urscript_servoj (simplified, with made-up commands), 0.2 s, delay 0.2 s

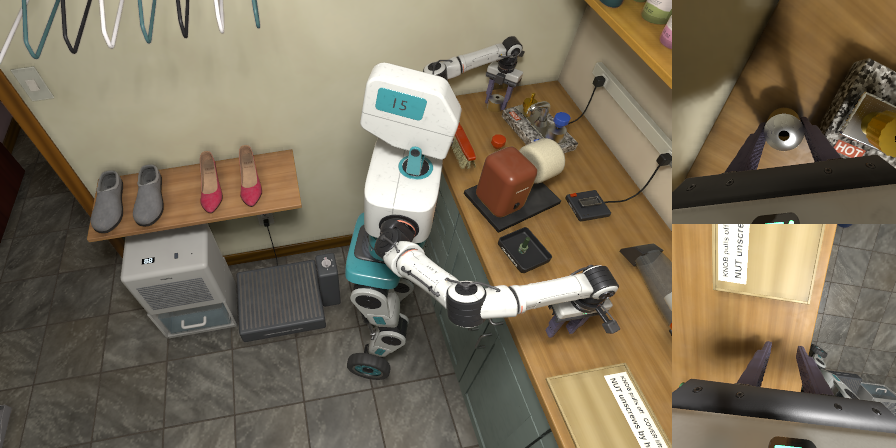R joints 129 45 -124 76 -63 92 -89, 520 -345 108, 0 0 -100, -92 -38 0, 47. L joints 125 87 -113 64 -94 102 -139, 342 688 25, 0 0 -100, 90 -43 0, 63. Torso joints 390. Base. Camera 104 -977 1310, -17 57 -80, 97 23 -5
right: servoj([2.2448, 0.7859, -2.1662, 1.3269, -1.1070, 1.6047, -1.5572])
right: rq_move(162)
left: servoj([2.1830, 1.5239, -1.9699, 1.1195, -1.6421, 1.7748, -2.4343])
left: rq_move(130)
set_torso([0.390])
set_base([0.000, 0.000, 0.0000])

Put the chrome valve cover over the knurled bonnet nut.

right: servoj([2.2437, 0.7861, -2.1664, 1.3266, -1.1073, 1.6037, -1.5578])
left: servoj([2.2866, 1.4520, -1.9499, 1.0473, -1.6745, 1.8979, -2.4554])
left: rq_move(140)
set_base([0.000, 0.000, 0.0002])
